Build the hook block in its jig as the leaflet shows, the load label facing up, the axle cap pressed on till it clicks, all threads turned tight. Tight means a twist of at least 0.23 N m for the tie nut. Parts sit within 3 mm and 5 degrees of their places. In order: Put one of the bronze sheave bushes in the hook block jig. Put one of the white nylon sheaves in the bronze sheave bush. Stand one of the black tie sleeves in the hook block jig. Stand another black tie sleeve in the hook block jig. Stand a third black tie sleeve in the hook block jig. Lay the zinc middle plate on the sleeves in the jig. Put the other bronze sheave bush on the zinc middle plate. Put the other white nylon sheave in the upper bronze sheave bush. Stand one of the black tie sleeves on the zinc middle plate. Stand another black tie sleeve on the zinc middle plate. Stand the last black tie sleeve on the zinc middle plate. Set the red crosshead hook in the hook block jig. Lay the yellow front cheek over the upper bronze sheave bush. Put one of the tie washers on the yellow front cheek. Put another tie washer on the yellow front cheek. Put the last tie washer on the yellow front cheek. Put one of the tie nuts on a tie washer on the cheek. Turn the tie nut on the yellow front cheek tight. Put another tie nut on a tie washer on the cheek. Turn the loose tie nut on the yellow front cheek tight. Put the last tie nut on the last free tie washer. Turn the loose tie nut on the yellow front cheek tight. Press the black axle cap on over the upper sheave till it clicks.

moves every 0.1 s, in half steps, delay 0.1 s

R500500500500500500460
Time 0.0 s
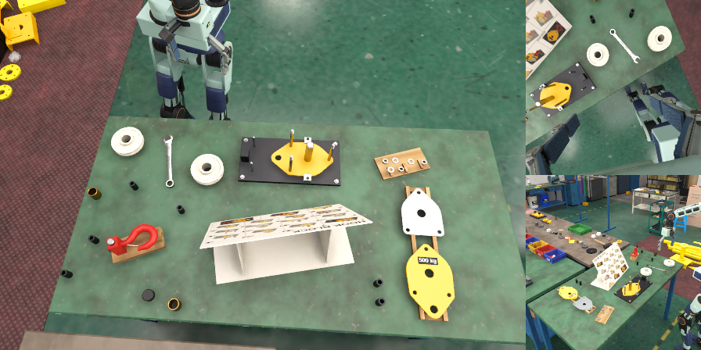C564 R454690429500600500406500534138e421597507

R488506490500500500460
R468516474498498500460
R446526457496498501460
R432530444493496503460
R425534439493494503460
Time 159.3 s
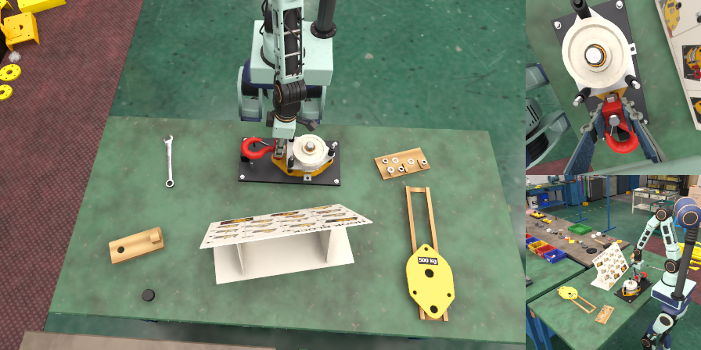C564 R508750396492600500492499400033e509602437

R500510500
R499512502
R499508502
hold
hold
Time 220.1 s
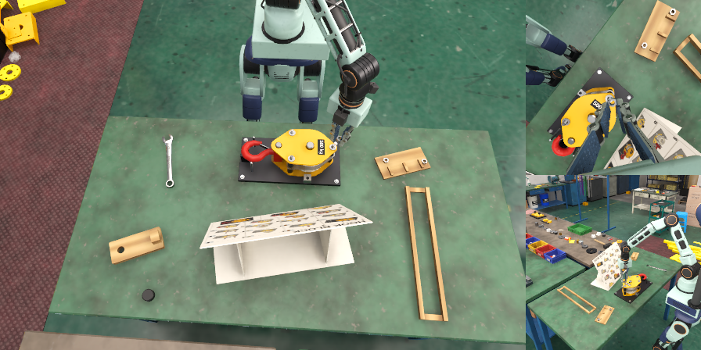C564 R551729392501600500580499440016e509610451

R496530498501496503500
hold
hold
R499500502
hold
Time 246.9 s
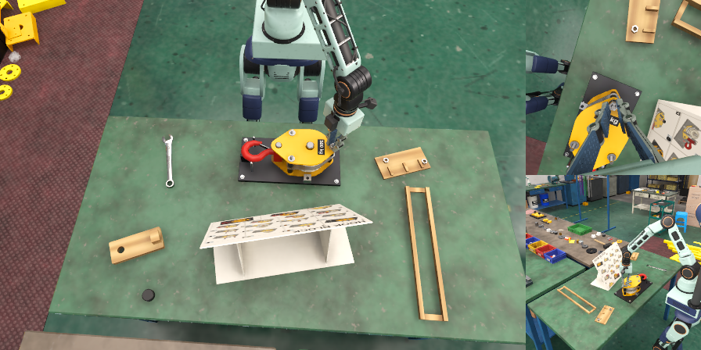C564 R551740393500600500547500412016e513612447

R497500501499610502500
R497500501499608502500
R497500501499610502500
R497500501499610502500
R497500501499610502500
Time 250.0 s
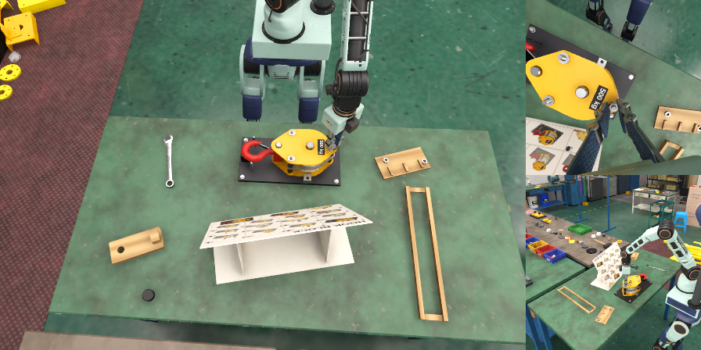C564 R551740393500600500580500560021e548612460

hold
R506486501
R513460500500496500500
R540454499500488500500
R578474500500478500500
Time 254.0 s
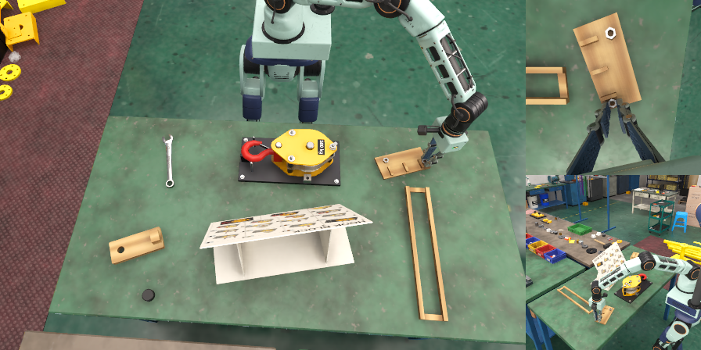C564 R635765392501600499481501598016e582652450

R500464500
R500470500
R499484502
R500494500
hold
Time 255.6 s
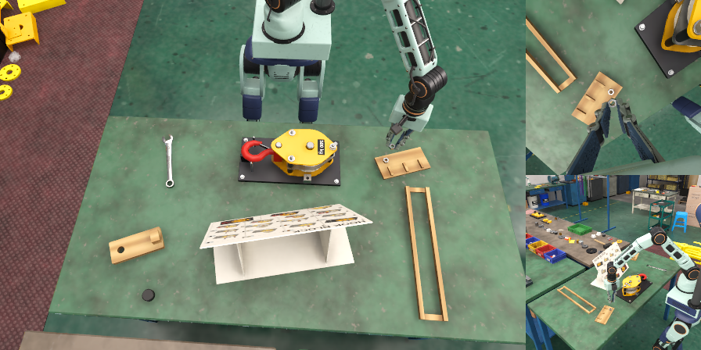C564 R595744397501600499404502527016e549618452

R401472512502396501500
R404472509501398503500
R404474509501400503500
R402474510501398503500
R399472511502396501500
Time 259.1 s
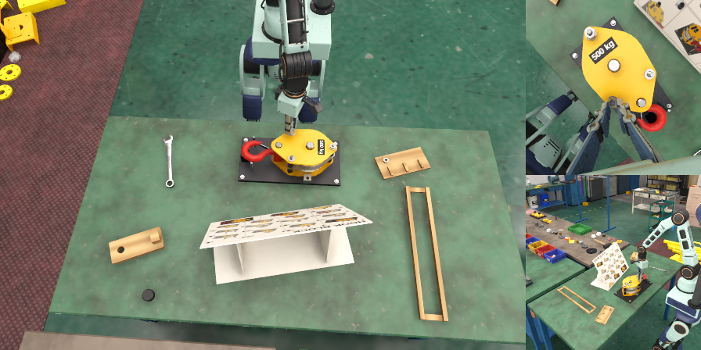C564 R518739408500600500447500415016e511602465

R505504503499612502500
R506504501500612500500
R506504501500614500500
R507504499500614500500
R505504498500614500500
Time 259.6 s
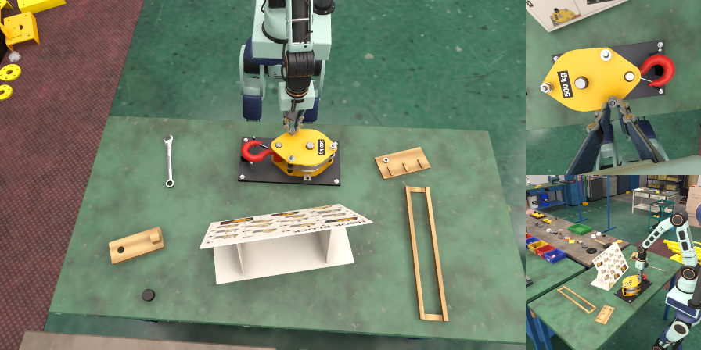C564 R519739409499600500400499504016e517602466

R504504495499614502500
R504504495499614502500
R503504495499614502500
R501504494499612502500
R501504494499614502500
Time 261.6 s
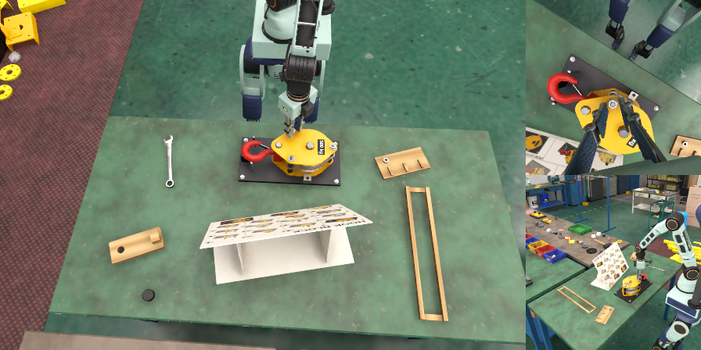C564 R520739407499600501566500575026e529604464

R498500504501384498500
R498500504501386498500
R496500503501384498500
R497500501501384498500
R498500499501384498500
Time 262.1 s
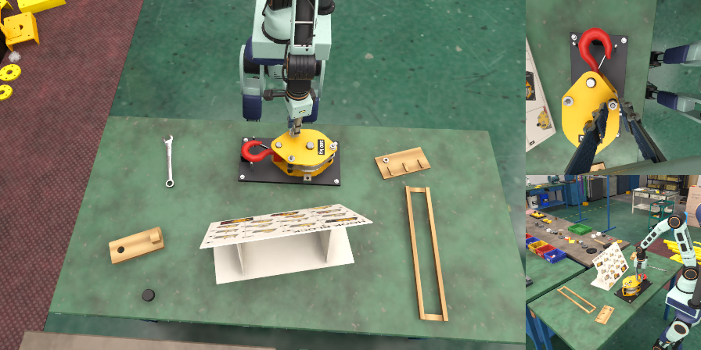C564 R520740408499600501454499589026e521603465

R498500499501384498500
R496498498500386500500
R499500497500386500500
R501500498501386498500
R500500500503384499500
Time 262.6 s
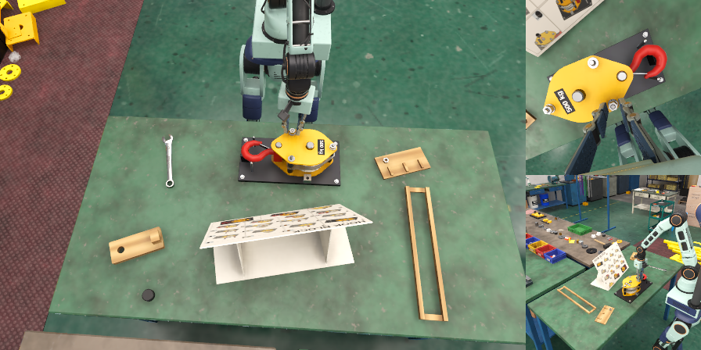C564 R519739407499600500401499511026e517603465

R500500500500386500500
R500500500501384498500
R500500500501386498500
R500500500501386498500
R500500500500384500500
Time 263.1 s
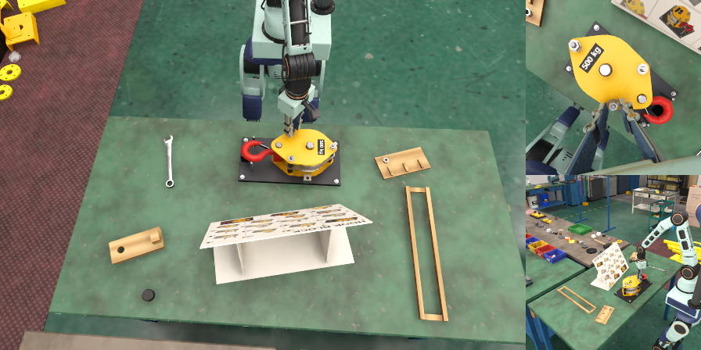C564 R519739407499600500444500417026e511603464

R500500500500384500500
R502502501503384499500
R500502500503384499500
R500500500501392498486
R500498500498434499500
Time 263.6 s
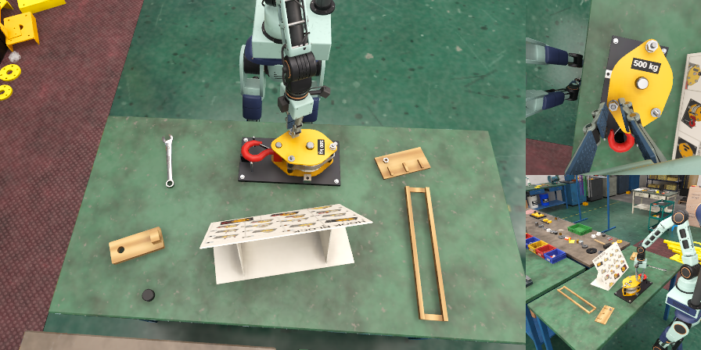C564 R519740407500600501557501418026e503604463

hold
R500500500500498500500
hold
hold
R500500500500508500500
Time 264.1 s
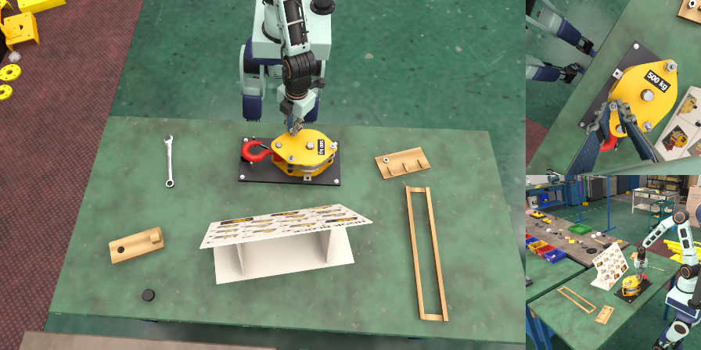C564 R519739407500600500572500430017e503604464

R500500500500548500500
R500500500500592500500
R500500500500612500500
R500500500499614502500
R500500500499614502500
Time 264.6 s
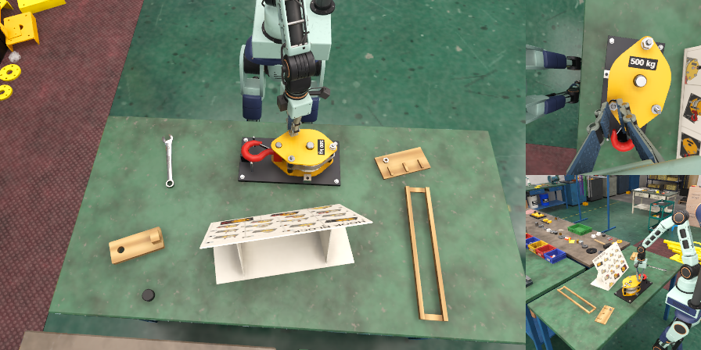C564 R519739407500600500522500402016e506603464

R500500500499614502500
R500500500499614502500
R500500500499616502500
R500502500499614502500
R500502500499616502500
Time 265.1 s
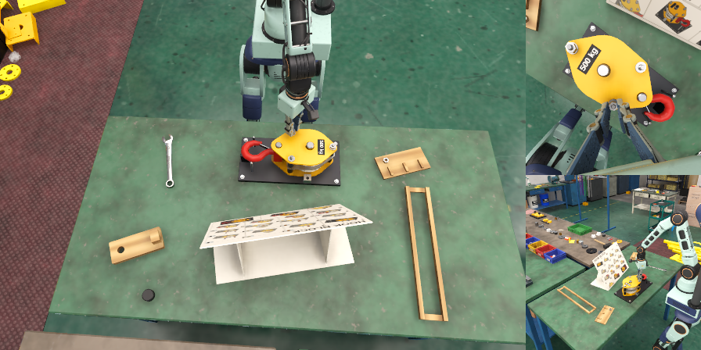C564 R519739407499600501424500435016e513603464

R500502500499616502500
R500502500499616502500
R500502500499614502500
R500502500499614502500
R498502499499616502500
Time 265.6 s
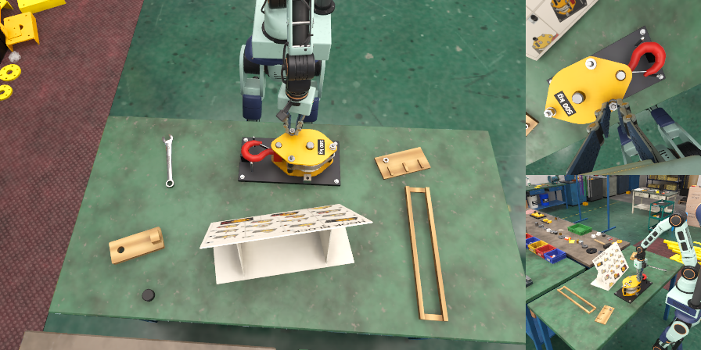C564 R519740407499600501412499548016e519603464

R500502500499614502500
R500502500499616502500
R500502500499616502500
R499502502499614502500
R499502502501614503500
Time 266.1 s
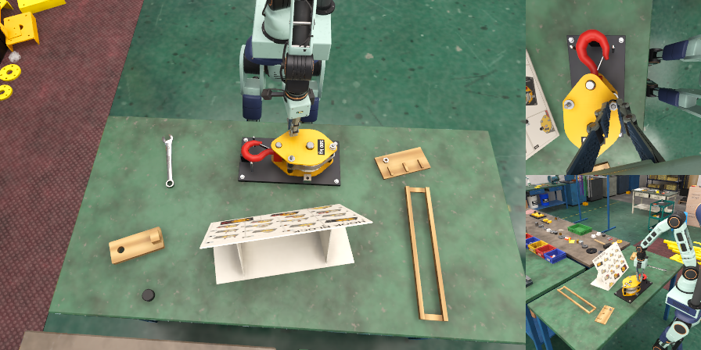C564 R519740407500600501502499600016e525603465

R499502502501616503500
R499502502501616503500
R499502502499614502500
R499502502499608502500
R499502502501568503500
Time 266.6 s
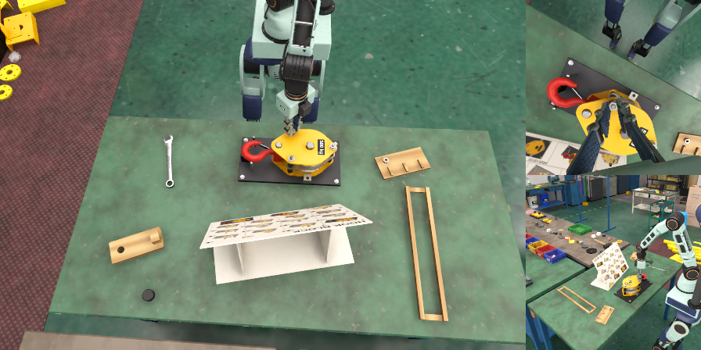C564 R519740407501600501584499555016e530604465

R499502502501524503500
hold
hold
R499502502500498500510
hold
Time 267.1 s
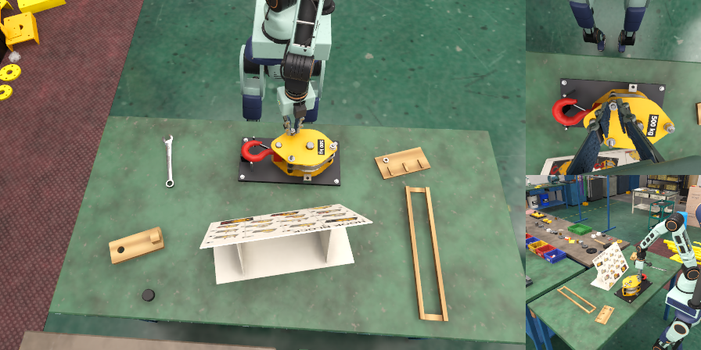C564 R519740407500600500596500526016e532604465

hold
hold
R501500498500492500500
R501500498500452500500
R500500500500408500500
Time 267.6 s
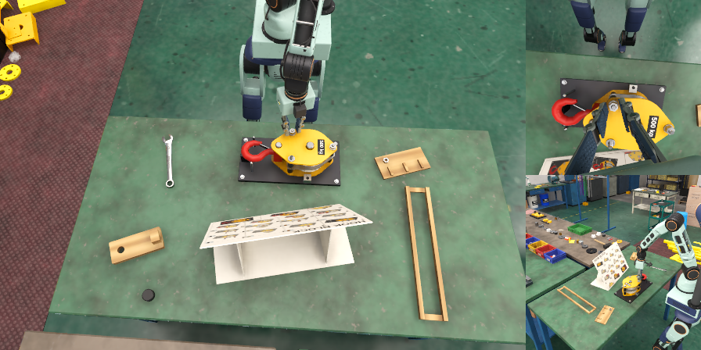C564 R519740407500600501594500534027e531604465

R498498499500388500500
R500498500503384499500
R500500500503384499500
R500500500501384498500
R500500500501386498500
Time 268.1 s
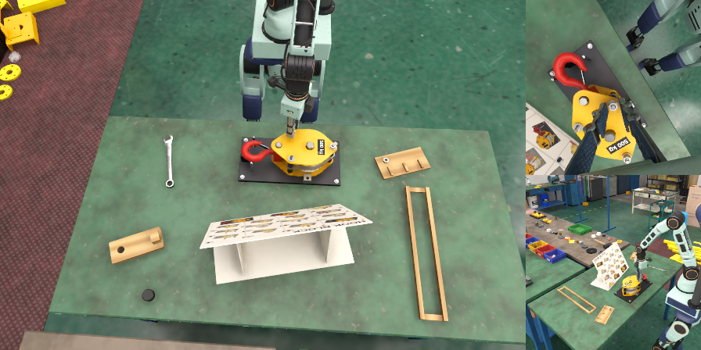C564 R519740407499600501528499596027e526603464

R500500500501386498500
R500500500501386498500
R500500500501386498500
R500500500501384498500
R500500500501386498500
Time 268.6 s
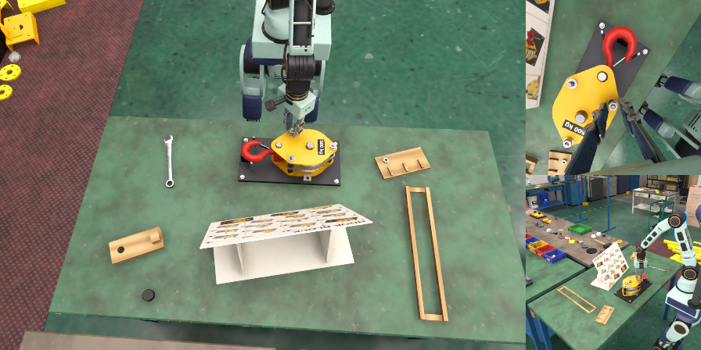C564 R519740408499600501428499569027e520603464

R500500500501386498500
R500500500500384500500
R500500500500384500500
R500500500501384498500
R500500500501384498500
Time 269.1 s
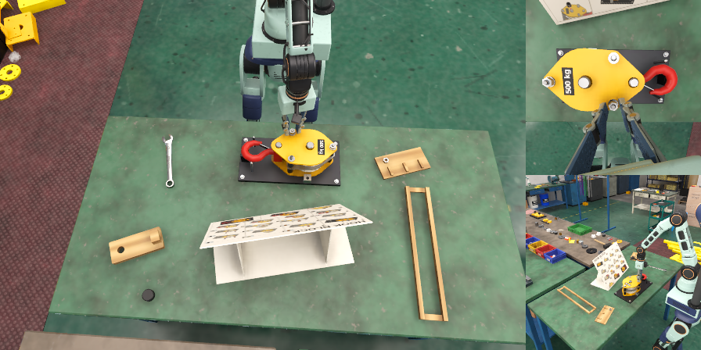C564 R519740407499600500405499469027e515603464

R501500498501384498500
R500500500500384500500
R500500500500384500500
R500500500503384499500
R500500500503384499500
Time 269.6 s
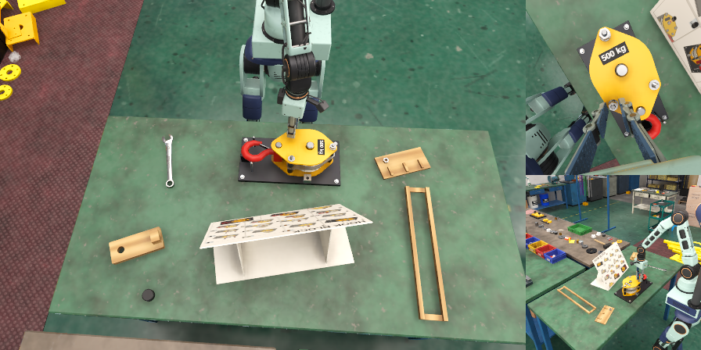C564 R519740407499600500484500401027e509603464

R500500500501386498500
R500500500500396500486
R500500500500436500500
R500500500500478500500
hold
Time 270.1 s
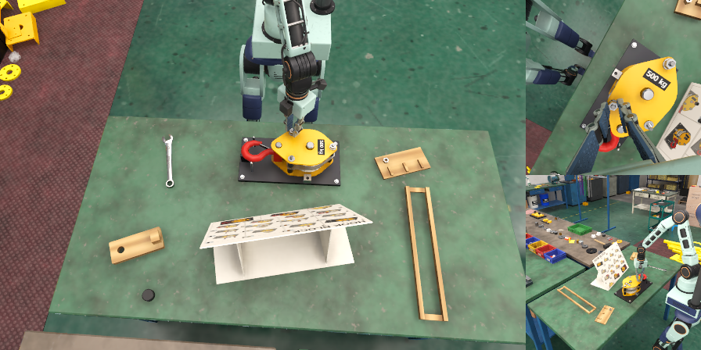C564 R519740407499600501571501430017e502604463

R500500500500508500500
R500500500500548500500
R500500500498592499500
R500500500497612501500
R500500500499616502500
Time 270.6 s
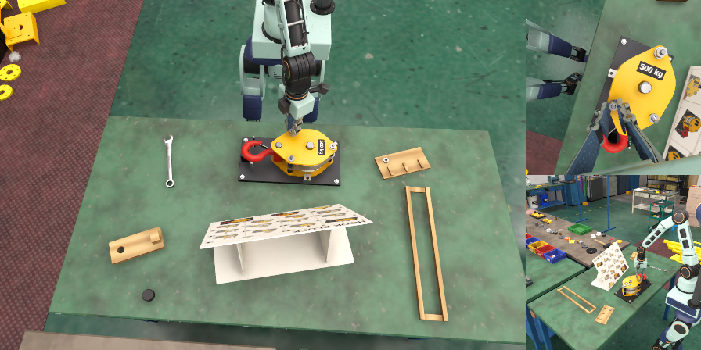C564 R519740407500600500533500405016e506603464

R500500500499616502500
R500500500500614500500
R500500500500612500500
R500500500499614502500
R500500500499614502500
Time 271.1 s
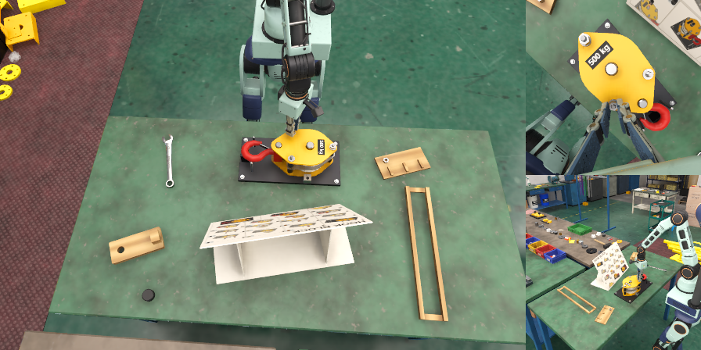C564 R519740407500600500439500420016e511603464

R500500500499614502500
R500500500499614502500
R500500500499616502500
R500500500499616502500
R498500499499616502500
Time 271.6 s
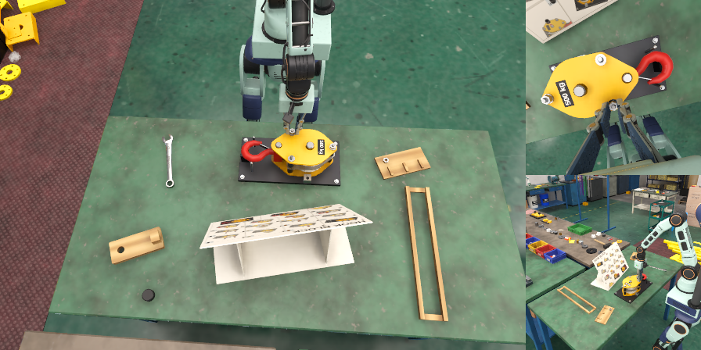C564 R519740407499600501401499517016e517603464

R498500499499616502500
R498500499499616502500
R500500500499614502500
R500500500499614502500
R497500501499614502500
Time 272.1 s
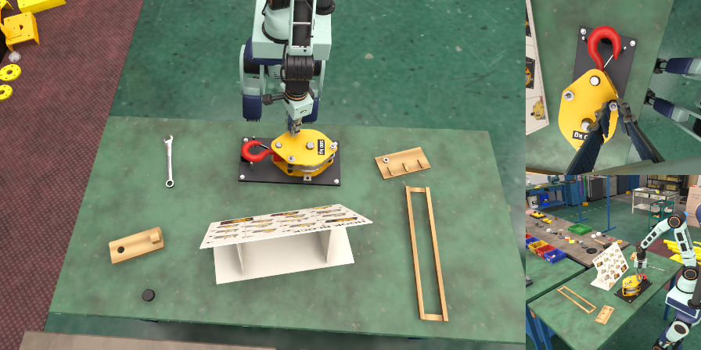C564 R519740407500600501480499598016e524603464

R497500501501614503500
R497502501501616503500
R499502502499616502500
R499502502499616502500
R499502502501608503510
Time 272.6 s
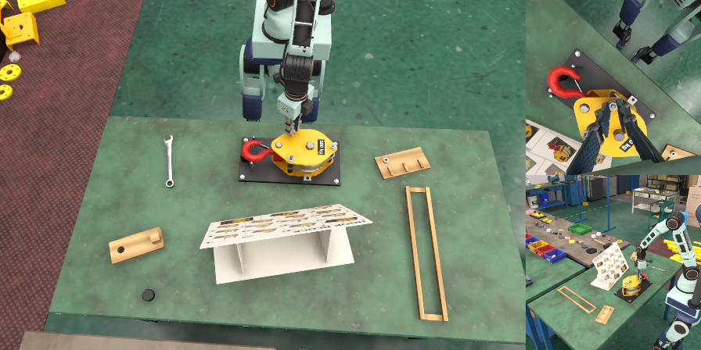C564 R519740407501600501578499563016e530604464

R499502502501566503500
R500500500
hold
R500500500500492500500
R501500498500452500500
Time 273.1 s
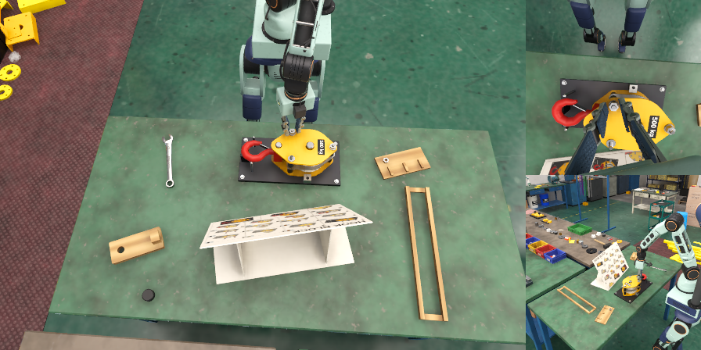C564 R519740408500600501596500527027e532604464

R500500500500408500500
R498500499500388500500
R500500500501386498500
R500500500501386498500
R500498500501386498500
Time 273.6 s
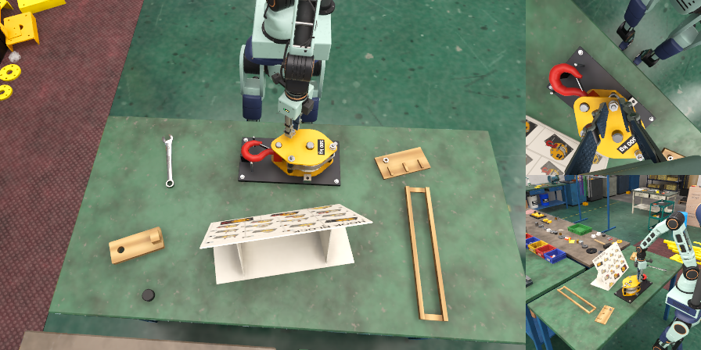C564 R519740407499600501539499592027e526603464

R500498500501384498500
R500500500501384498500
R500500500500384500500
R500500500500386500500
R500500500501388498500
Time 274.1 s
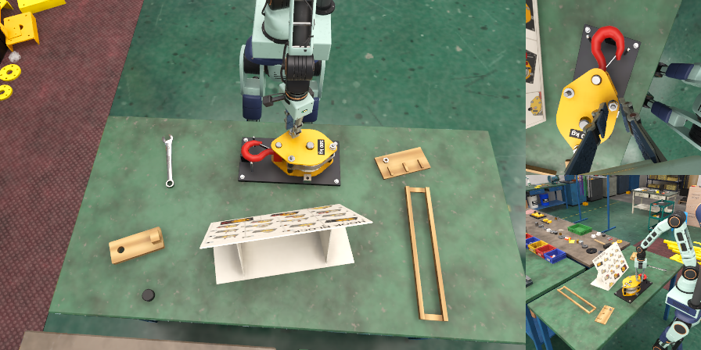C564 R519740407499600501444499583027e521603464

R500500500503384499500
R501500498503384499500
R503500499501384498500
R500500500501384498500
R499500502500384500500
